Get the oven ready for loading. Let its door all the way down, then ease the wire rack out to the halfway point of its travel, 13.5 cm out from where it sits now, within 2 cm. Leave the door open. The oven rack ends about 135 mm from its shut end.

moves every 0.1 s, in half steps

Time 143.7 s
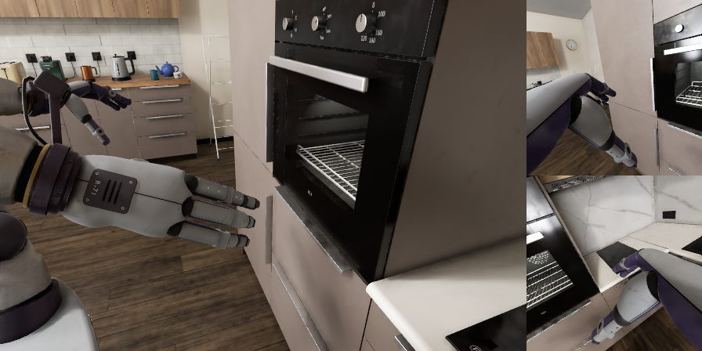C526 R483549334535562570590497458106t516488636i528615637m505616638r482616634 L411550429560573533490547412106t517512636i528385637m506384638r482384634

hold
R507494514494498496500t500506501i499494501m500494500r501494500 L496496506
R518484538488496491500t500511501i499489501m500488500r501488500 L489492512
R527474565480494486500t500512501i499487500m500488500r501488500 L485488522
R535464581476492479500t500512500i499490500m500488500r501489500 L480484528
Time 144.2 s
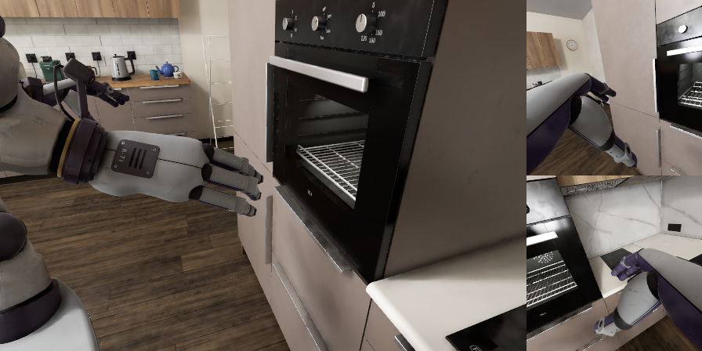C526 R487546342537566566591488461090t517498637i527604638m505605638r483605634 L409548431559573533490547412106t517512636i528385637m505384638r482384634

R539460592472490476500t500511500i499490500m500488500r501489500 L477480531
R540460594470490477500t500511500i499489500m500488500r501489500 L475480532
R540462594472490476500t500504500i500497500m500499500r501494500 L475480532
R539462592472488476500t501516499i499491499m500496499r500496500 L477482531
R539462592472488476500t500502500i500498500m500498500 L477482531
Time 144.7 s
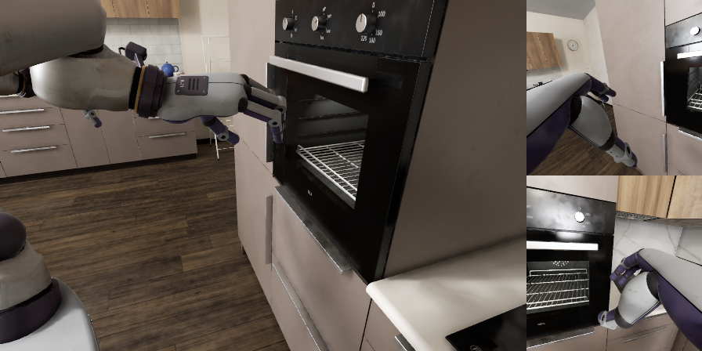C526 R498536367546573550589459478064t517513637i526592638m506594638r484593634 L403543440560573533490547412106t517512636i528385637m506384638r482384634

R540462594472490476500t500509499i500493499m500494499 L478482533
R539462592472490476500t499495500i500501500m500499500 L477482531
R539462592472490476500 L478484529500500500500
R539462592472490476500 L483486523
R539464592472490476500 L489490517
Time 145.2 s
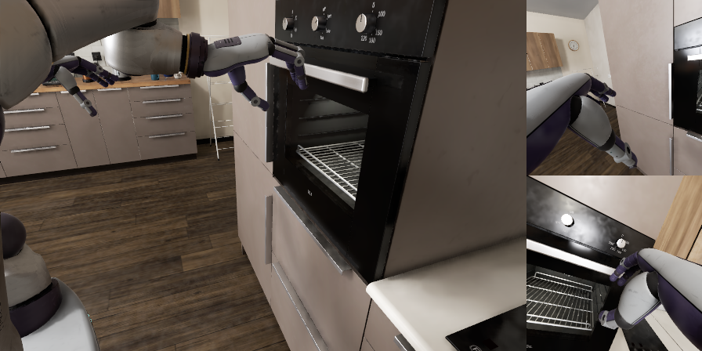C526 R509525392558574535578438501060t516513637i526589638m505591637r485591634 L397538448559573533490547412106t517512636i528385637m506384638r482384634

R538464588475488477500i500501500 L491494512
R535468579477490478500
R529474564481492481500
R519480548486494486500
R513486525495496491500
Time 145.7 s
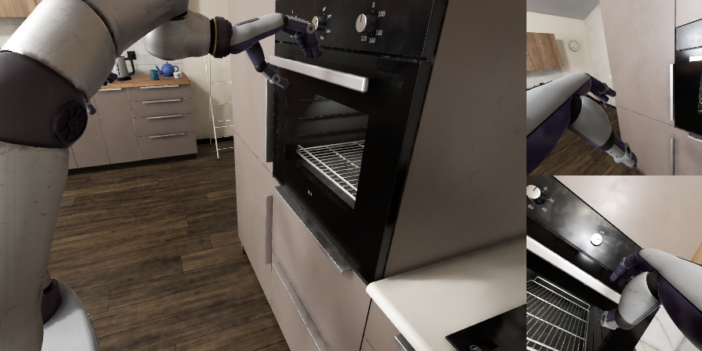C526 R518517412568569524565427523061t516513637i526590638m505591637r485591634 L396537449559573533491548413106t517512636i528385637m505384638r482384634

R506496511499498496500
hold
hold
R503500501
R517502511
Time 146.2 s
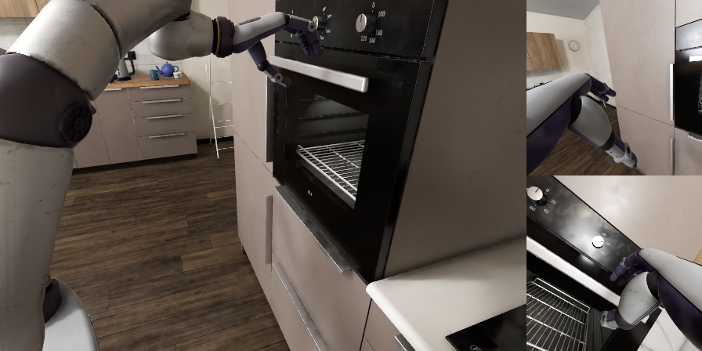C526 R519517413569568525564427523061t516513637i526590638m505591637r485591634 L396537449560573533491548413106t517512636i528385637m505384638r482384634

R533508520500498500500
R542516523
R543520521
R536526517
R527530511
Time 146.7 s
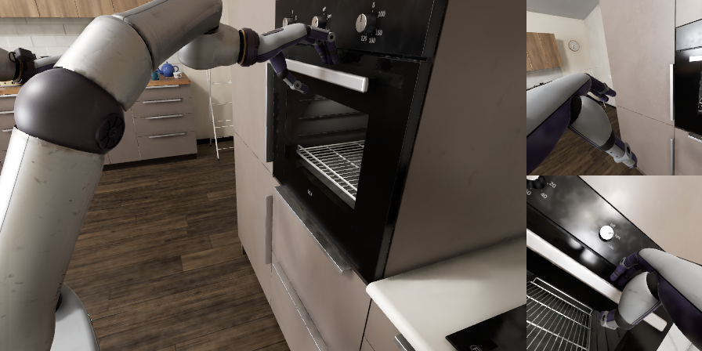C526 R530522419569568525564427524061t516513637i526590638m505591637r485591634 L396537449560573533491548413106t517512636i528385637m505384638r482384634

R518532508
R510528503
R503516501
hold
R500500500
hold
R497500499
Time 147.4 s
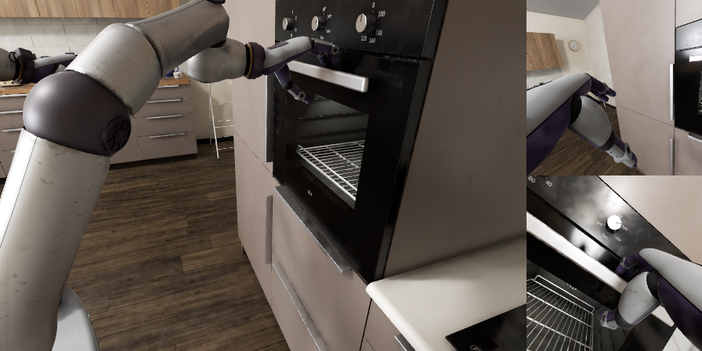C526 R532527420569568525564427524061t516513637i526590638m505591637r485591634 L396537449560573533491548413106t517512636i528385637m505384638r482384634

R481504494
R461508486
R437514478501500497500
R415518469i499494500
R401524465501500497500i499491500m500498500r500495499
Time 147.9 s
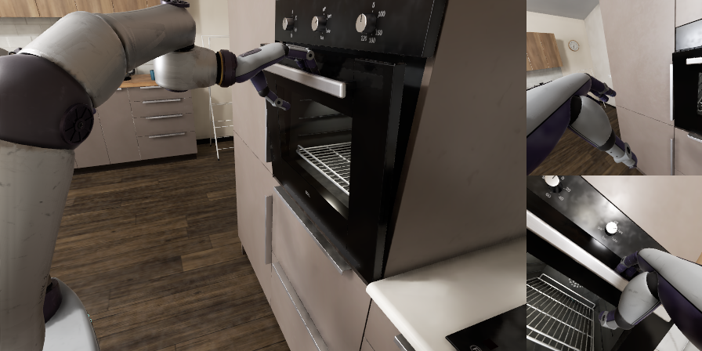C526 R517530414570567526563426523065t516513637i527596638m506592638r484594634 L396537449560573533491547413106t517512636i528385637m506384638r482384634

R402530465501500496500i499490500
R402536465i499490500r500495500
R405542466501502497500i499490500
R408548467501502497500
R409554466i499491500
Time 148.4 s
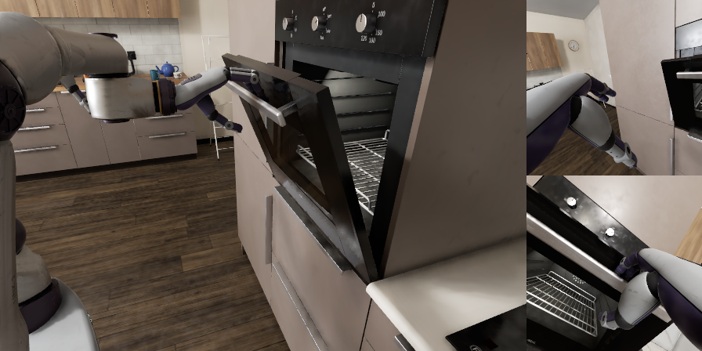C526 R491540405572564527560423522062t516513637i526591638m506590638r485589634 L396537449560573533491547413106t517512636i528385637m506384638r482384634

R412560468499500498500
R417562470501500497500i499492500
R420568471r500501500
R424566472499502498500r500502500
R434538475
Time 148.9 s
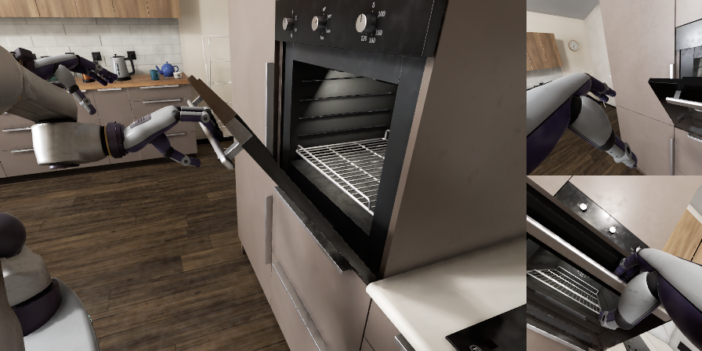C526 R470556397574561527558421521060t516513637i526588638m506590638r485590634 L396537449560573533491547413106t517512636i528385637m505384638r482384634

R441504477499500503500i500496499
R448470480498500505500
R456448484496500506500i500498499
R475432490496500508500i500503500
R497422497498500511500i500505501
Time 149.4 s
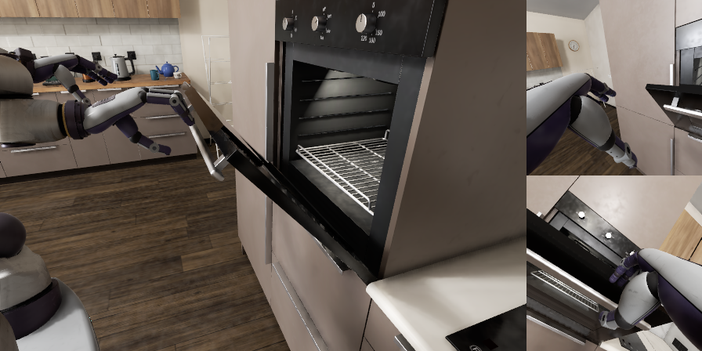C526 R459546393571565526561424523059t516513637i526585637m505590638r485591634 L396537449560573533491548413106t517512636i528385637m506384638r482384634

R529428511496500512500i500505501
R555440518494500513500
R563480522495500510500i500501500
R551524518498500507500
R522548509499500504500
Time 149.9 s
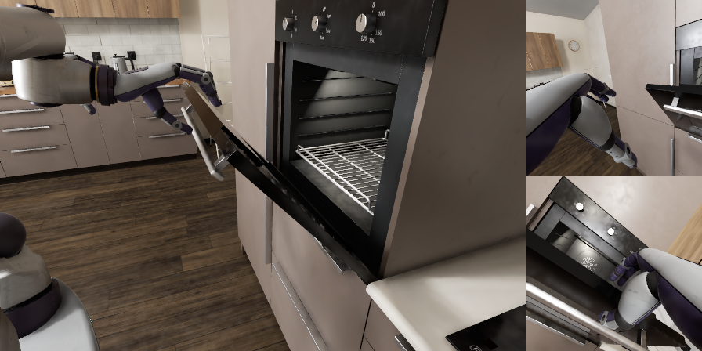C526 R471539397563574523569433526061t516513637i526590638m505590638r485591634 L396537449560573533491548413106t517512636i528385637m506384638r482384634

R493554498499500504500
R466556489
R449562482498500505500
R439568479498500505500i500497500
R437574478498500507500m500497500r500498500
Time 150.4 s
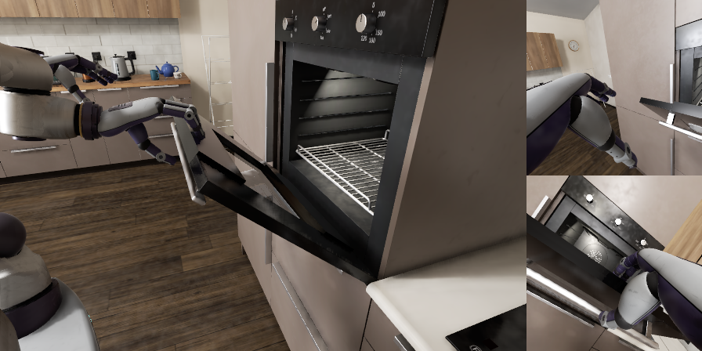C526 R460555393561576523571435526063t516513637i526593638m506593638r485592634 L396537449560573533491548413106t517512636i528385637m505384638r482384634

R437582478496500508500i500496500
R440584481496500508500m500496500r500498500
R445586482496500508500i500496500
R449588482496500508500
R452592483496500508500i500496500r500501500
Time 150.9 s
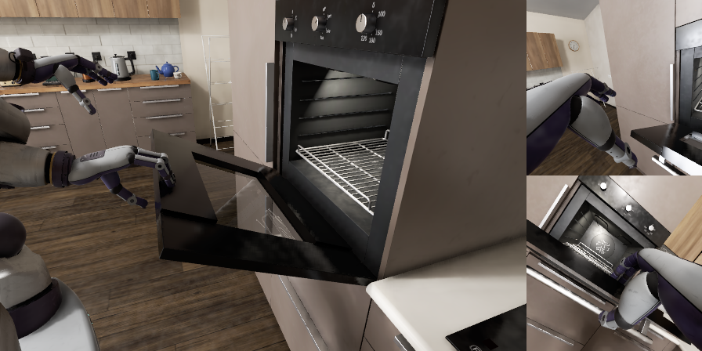C526 R446575388557579521574439527061t516513637i526591638m506591638r485590634 L396537449560573533491548413106t517512636i528385637m505384638r482384634

R457592486496500508500r500501500
R462592488497500510500
R469590490497500510500
R474580492496500508500
R481568494i500499499
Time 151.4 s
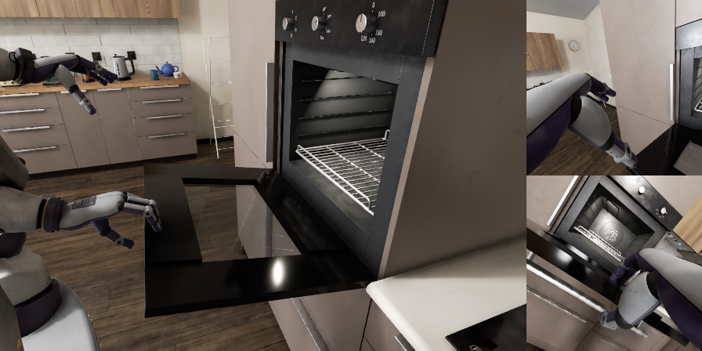C526 R435601384552583519578444528060t516513637i526589638m506589638r485591634 L396537449559573533491548413106t517512636i528385637m505384638r482384634

R486554496498498505500m500501500
R490546497
R493536498499500503500i500501500
R495530498 L500500500
R497526499499500503500i500501501
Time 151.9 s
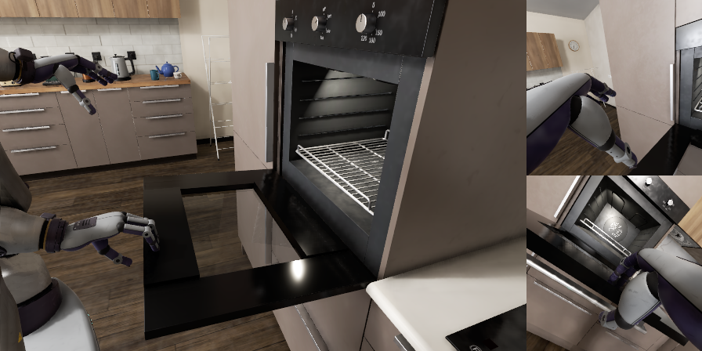C526 R433612383551584519579446529061t516513637i526590637m506590638r485591634 L396537449560573533491548413106t517512636i528385637m505384638r482384634

R497524499
R497514499
hold
hold
hold
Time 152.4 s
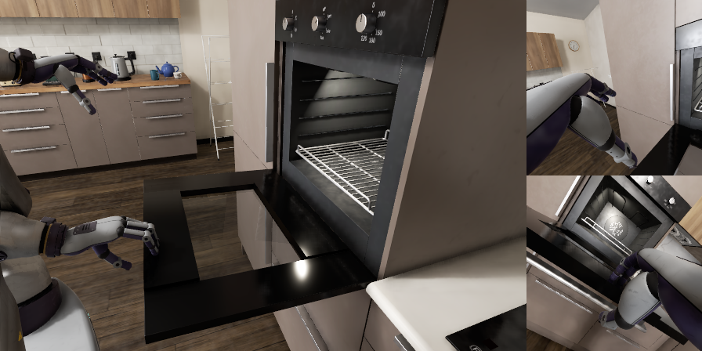C526 R433614383551584519579446529063t516513637i526592638m505592638r485591634 L396537449560573533491548413106t517512636i528385637m505384638r482384634

R502482499i500497500
R502456499
R502428499i500499500
R503410503
R515406507i500501500
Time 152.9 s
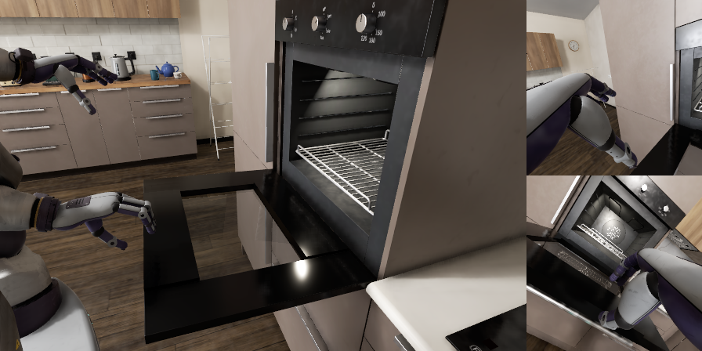C526 R433597383550585519580447530061t516513637i526589638m505590638r485591634 L396537449560573533491548413106t517512636i528385637m505384638r482384634

R531416516
R558442532501500496500
R578472546502500493500
R589488553504500492500
R592494554504500492500
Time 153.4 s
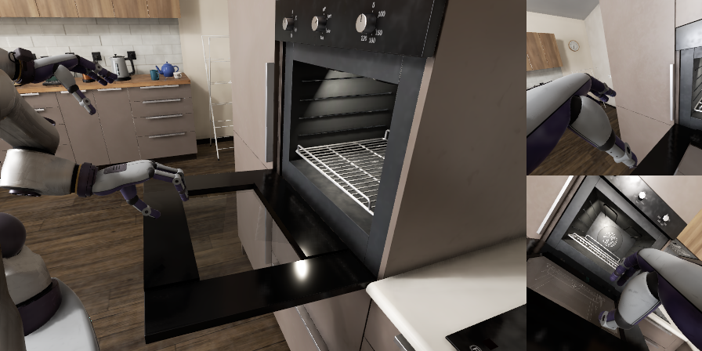C526 R452585394553583519577444529061t516513637i526590638m506590638r485591634 L396537449560573533491548413106t517512636i528385637m506384638r482384634

R595498557504500492500
R594498556504500492500
R594498556504500492500
R592498556504500492500
R592496556504500492500
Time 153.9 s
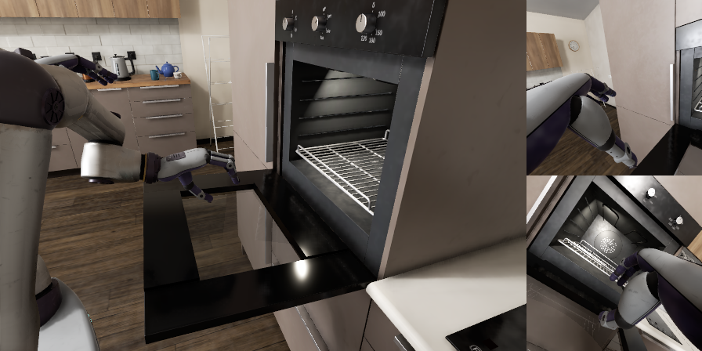C526 R479584410558579520574439527061t516513637i526590638m506590638r485591634 L396537449560573533491548413106t517512636i528385637m505384638r482384634

R592496554504500492500
R592498556504498492500
R590498557504498492500
R593498558504500492500
R592498556504500492500
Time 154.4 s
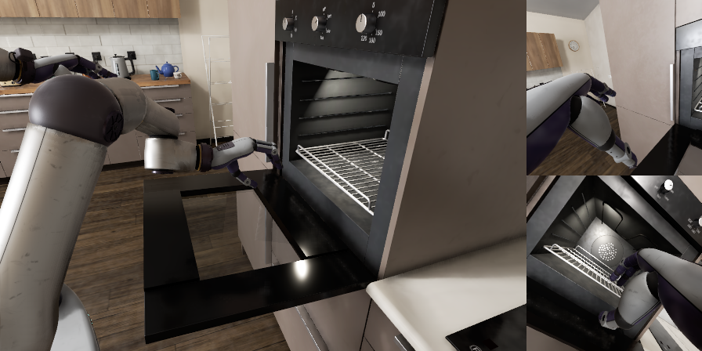C526 R505583425563575522570434526061t516513637i526590638m505590638r485591634 L396537449560573533491548413106t517512636i528385637m506384638r482384634

R592498556504498492500
R592500556504498492500
R590500557504498492500
R590502555504498492500
R584510546504500494500
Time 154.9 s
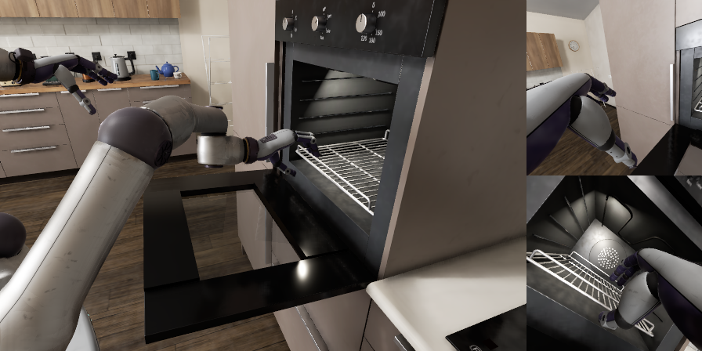C526 R530582440567570524566429525061t516513637i526590638m506590638r485591634 L396537449560573533491548413106t517512636i528385637m505384638r482384634

R575520539
R565530532
R551538524
R531544516
R519546510
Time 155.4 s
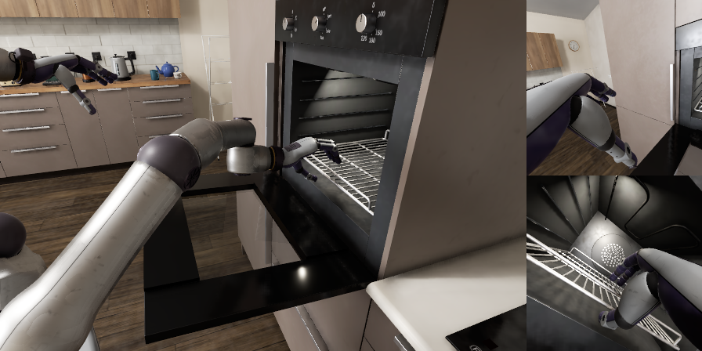C526 R544591446567570524565428524061t516513637i526590638m505590638r485591634 L396537449560573533491548413106t517512636i528385637m506384638r482384634

R508540506
R505534502
R501520502
R500508500
hold
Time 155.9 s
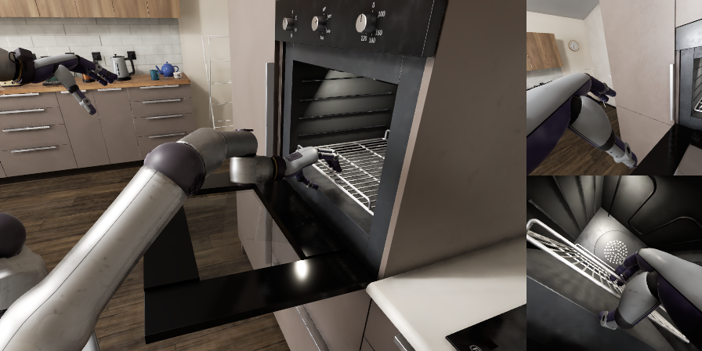C526 R545597447568569525565428524061t516513637i526590638m506590638r485591634 L396537449560573533491548413106t517512636i528385637m506384638r482384634

hold
R483500495
R464500489
R452498483
R444502480
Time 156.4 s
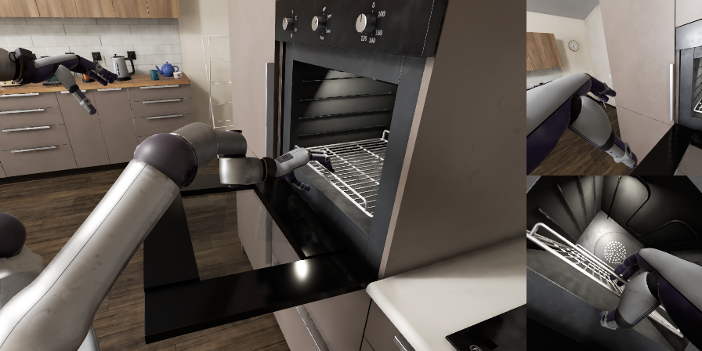C526 R537597444568569525565428524062t516513637i526593638m505590638r484593634 L396537449560573533491548413106t517512636i528385637m505384638r482384634

R439502479i500497500r500498500
R441502478i500496500
R441502478
R441502478i500495500r500497500
R441502478500500500500
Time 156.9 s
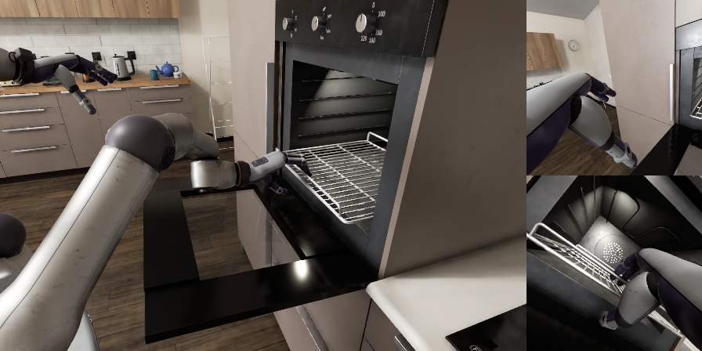C526 R521597438568569525565428524062t516513637i526593638m506590638r485592634 L396537449560573533491547413106t517512636i528385637m506384638r482384634

R444502480i499494499r500497499
R452502483
R464502487
R480502492i500495500
hold
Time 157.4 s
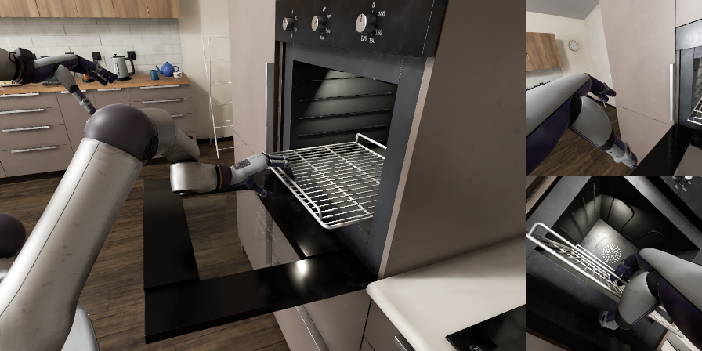C526 R512597435568569525565428524061t516513637i526590638m506590638r485590633 L396537449560573533491548413106t517512636i528385637m505384638r482384634

hold
hold
R505486502t500494500i500502501m500506500r500505501
R510468503t500489500i501509501m500511500r499510500
R504448501t501484500i502517500m500516500r499516500
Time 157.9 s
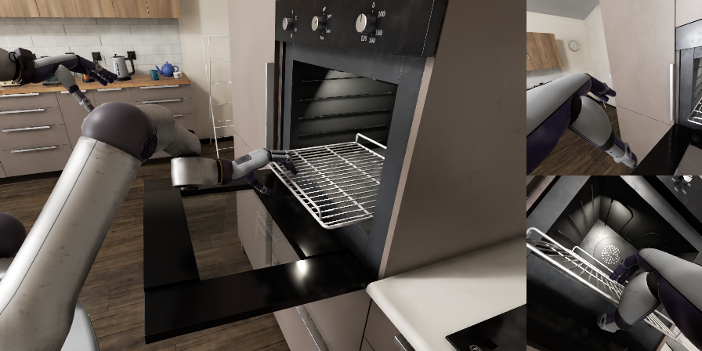C526 R513592435568569525565428524075t516505637i527595639m505598638r484597634 L396537449560573533491548413106t517512636i528385637m506384638r482384634

R492434496t501484500i502519500m500517500r499514500
R473430490t500485499i501515499m500515500r499512500
R456432484r499508500
R441438478t500496499i500504499r499507500
R432442475501500497500
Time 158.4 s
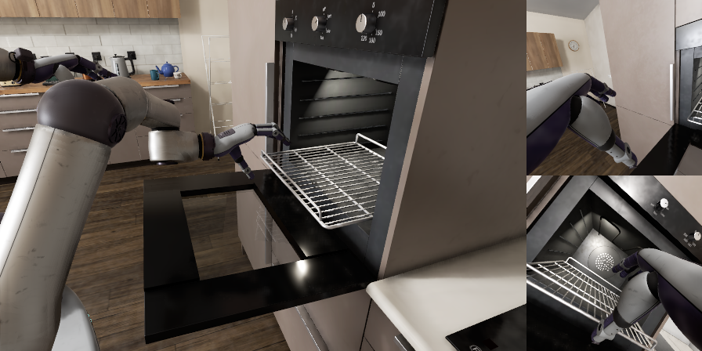C526 R502574431568569525565427524106t516488636i528614638m506616638r482615634 L396537449560573533491547413106t517512636i528385637m505384638r482384634

R427444473
R429446472
R431448474499500498500
R436452476
R452464483
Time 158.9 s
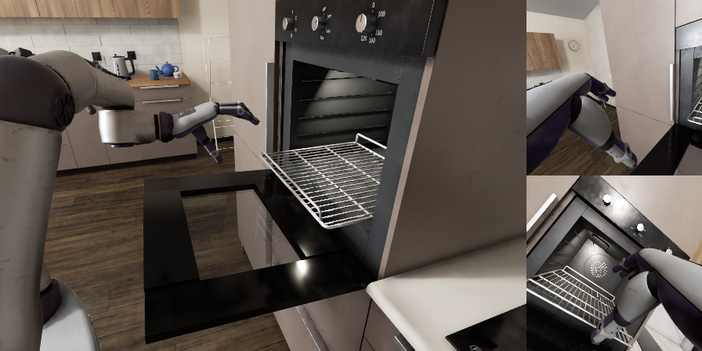C526 R483559424569567526563426524106t516488636i528615637m505616638r482616634 L396537449560573533491548413106t517512636i528385637m505384638r482384634

R468476488502502499500
R485488495
R495496498500500500500
hold
hold
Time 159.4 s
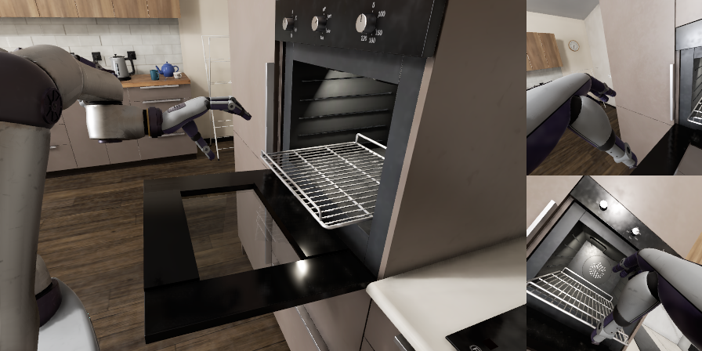C526 R480557423570567526563426523106t516488636i528615637m506616638r482616634 L396537449560573533491548413106t517512636i528385637m505384638r482384634

hold
hold
hold
hold
hold
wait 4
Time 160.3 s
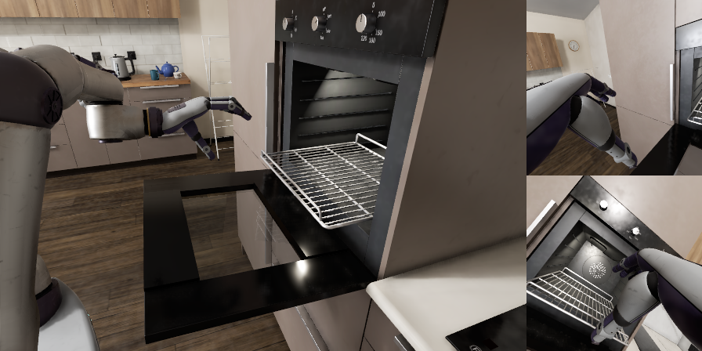C526 R480557423570567526563426523106t516488636i528615637m506616638r482616634 L396537449560573533491548413106t517512636i528385637m505384638r482384634

hold
hold
hold
hold
hold
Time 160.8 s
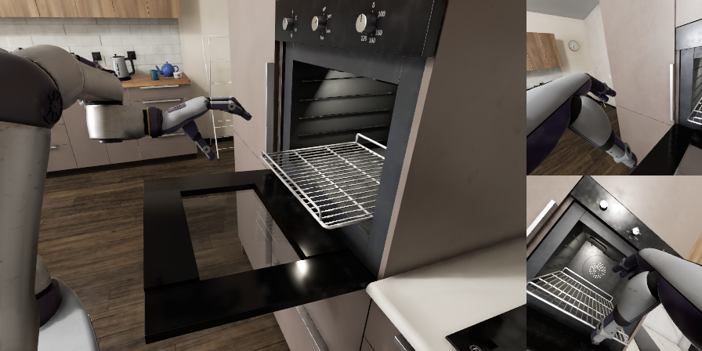C526 R480557423570567526563426523106t516488636i528615637m506616638r482616634 L396537449560573533491548413106t517512636i528385637m505384638r482384634

done
